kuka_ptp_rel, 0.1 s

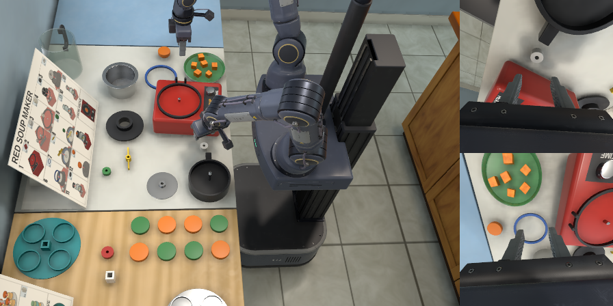R joints 16 17 27 101 -29 69 17, 433 -223 1038, 3 1 -100, -9 100 0, 41. L joints -8 18 10 128 -15 28 -37, 361 79 948, 14 -31 -94, 91 42 0, 48. Torso joints 520. Base. Camera 442 945 2168, -11 -54 -83, -99 6 9

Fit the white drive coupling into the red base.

R: PTP_REL {A1 0.65, A2 1.52, A3 -0.77, A4 -1.48, A5 -0.59, A6 0.00, A7 -1.28}
L: PTP_REL {A1 -0.06, A2 0.86, A3 -0.46, A4 0.33, A5 -0.59, A6 -1.21, A7 0.27}
